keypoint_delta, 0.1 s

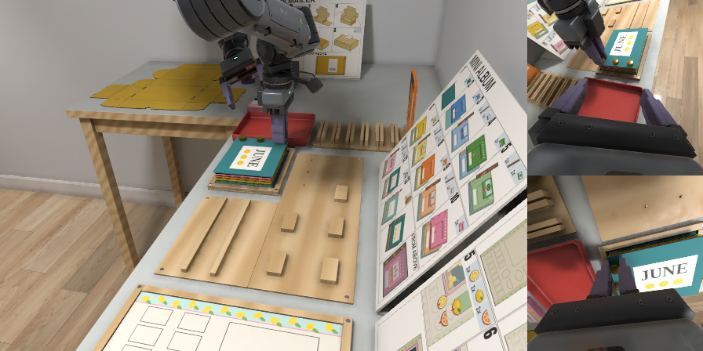R 18 410 861, 1 100 0, -30 0 -96, 17. L -59 357 1003, 23 55 -80, -91 40 2, 94. Base. Camera 463, -3 52 86, 100 5 0

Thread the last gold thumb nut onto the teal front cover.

R497502499510500486488500515 L500500501499500499499500499 B500500500
